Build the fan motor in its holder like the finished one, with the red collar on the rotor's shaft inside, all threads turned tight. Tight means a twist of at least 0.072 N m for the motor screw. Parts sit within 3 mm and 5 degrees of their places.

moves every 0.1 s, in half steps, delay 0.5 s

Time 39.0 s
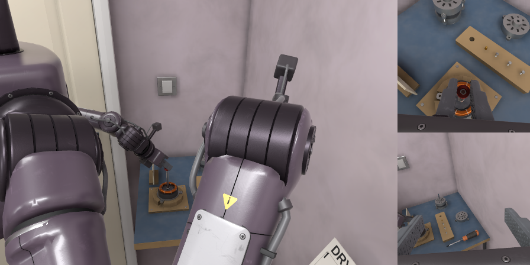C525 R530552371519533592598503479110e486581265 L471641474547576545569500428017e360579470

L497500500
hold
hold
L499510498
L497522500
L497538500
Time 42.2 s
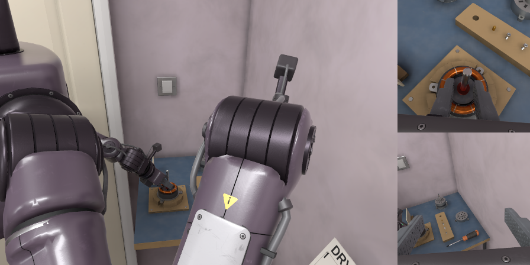C525 R530552371519533592598503479110e486581265 L470659473547576545569500428026e363582469

L599508521500520497500
L601518514500520497500
L599524508502520496500
L597526506502520496500
L597526509503522497500
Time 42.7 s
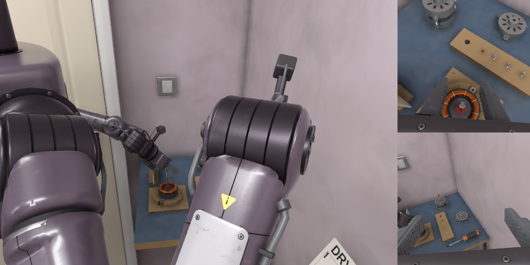C525 R530552371519533592598503479110e486581265 L477644478552575541562500422046e363580471

L597524509503522497500
L597524509502520496500
L593524510502518496500
L576520508500516497500
L549512504502512499500
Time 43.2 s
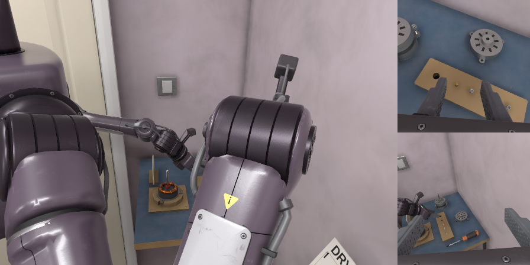C525 R530552371519533592598503479110e486581265 L506650482561573531546499411046e385590469

L522506502502506499500
L504502502
L497498503
hold
hold
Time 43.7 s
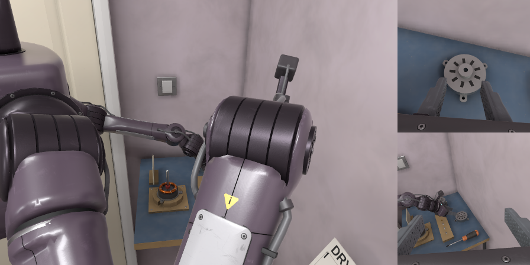C525 R530552371519533592598503479110e486581265 L532656484567572520529499404046e410590464

hold
L501506502
L507514502
L514524504
L519532508
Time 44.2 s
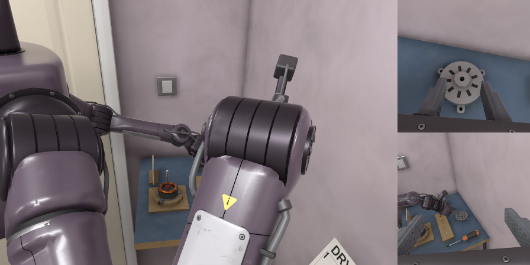C525 R530552371519533592598503479110e486581265 L535657485568571518526500404046e414589463

L521534507
L518530506
L512524506
L508514504
L500508500
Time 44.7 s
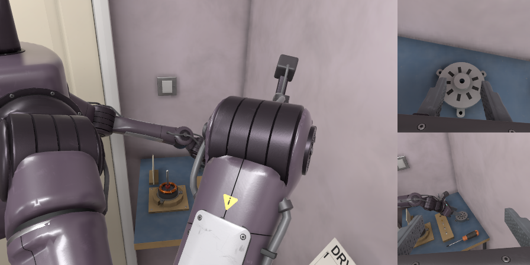C525 R530552371519533592598503479110e486581265 L538661485568571518526500404046e417589461

L497500500
hold
L494496499500500500460
L494498499500500500460
L496498501500500500460
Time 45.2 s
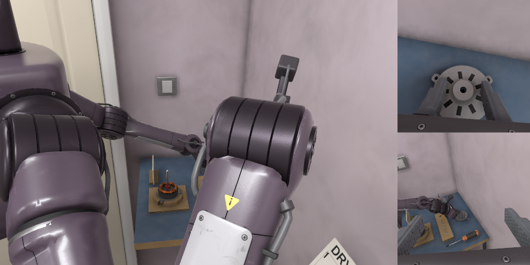C525 R530552371519533592598503479110e486581265 L543669487568571518526500404046e429588454

hold
L496496498
L496498498500500500465
hold
hold
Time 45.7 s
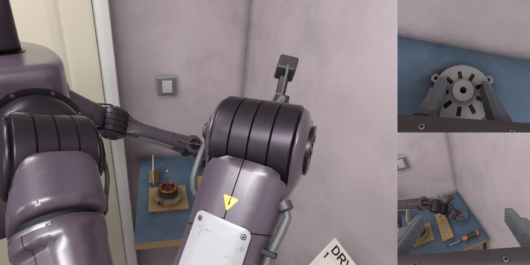C525 R530552371519533592598503479110e486581265 L543669487568571518526500404046e430588453

L494496499
L494488499
L494476499
L488460497499494498500
L472448494499488498500
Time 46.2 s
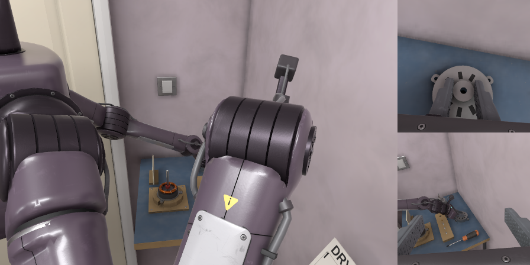C525 R530552371519533592598503479110e486581265 L543669487568571518526500403027e430587453

L452448488500480500500e429524526
L432454483502470499500e421528517
L426458478500466497500e426522513
L426458478499466498500e437516507
L427458479500464500500
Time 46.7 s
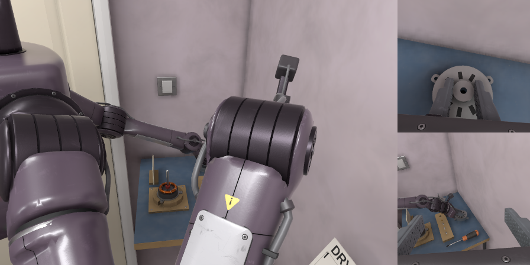C525 R530552371519533592598503479110e486581265 L543665487567571519528500404027e425588457

L427460479500464500500
L424460479500464500500
L424460479500464500500
L424460479500466500500
L424460479500466500500
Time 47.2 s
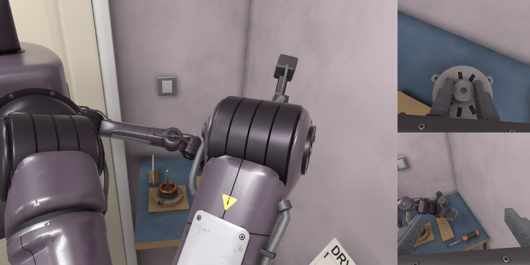C525 R530552371519533592598503479110e486581265 L525653482560571537553499415027e404594463

L427462479500466500500
L432468480500468500500
L452476485500476500500
L470484491500486500500
L486492496500494500500
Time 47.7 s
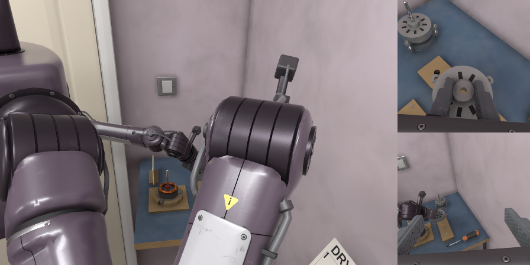C525 R530552371519533592598503479110e486581265 L505641476545571554578499437027e391595464

L494498499500498500500
hold
hold
hold
hold
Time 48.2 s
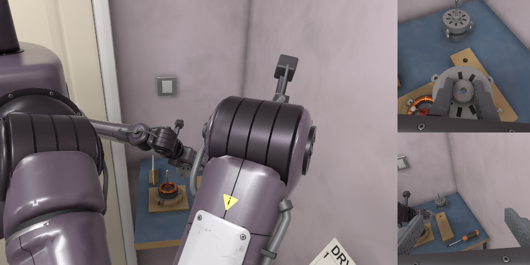C525 R530552371519533592598503479110e486581265 L490634472530571564591499458027e387594465

L483498501
L465498505
L444500507
L429502508
L431504509
L443510509
L468520505
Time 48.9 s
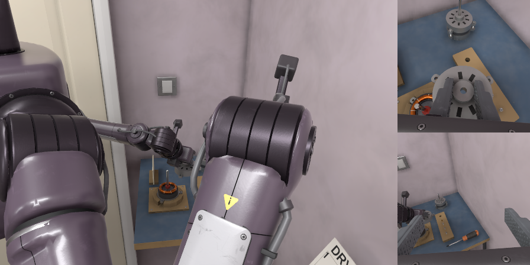C525 R530552371519533592598503479110e486581265 L488634472529571564591499459027e385593466

L488528502
L500524500
L499518498
L497514497
L496508498
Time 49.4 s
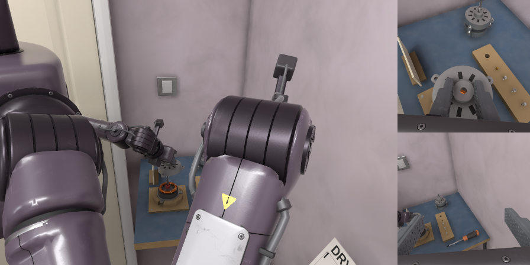C525 R530552371519533592598503479110e486581265 L472635474530571564591499459027e370587468

L496504498
L497500500
hold
hold
L497512500
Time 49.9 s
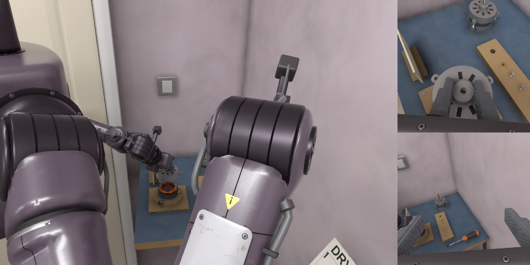C525 R530552371519533592598503479110e486581265 L471641475529571564591499459027e371584471

L497528500
L497546500
L499556498500500500500
L499548498
L499532498
